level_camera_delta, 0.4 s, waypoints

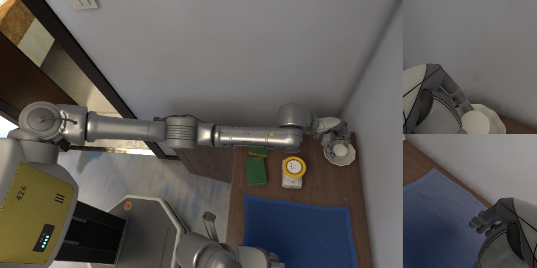R -10 784 34, 0 100 0, 99 0 -15, 104, tips 9 -10 133, 25 112 135, 7 113 135, -11 113 131. L 303 849 365, 33 82 -46, -82 2 -57, 25, tips 13 -19 134, 16 -72 135, 7 -49 67, -11 -47 60. Camera 1698, -17 86 48, 98 19 0

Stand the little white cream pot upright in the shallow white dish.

R500500500500500500500 L502509501500500500485t499484497i502515496m500500500r500500500
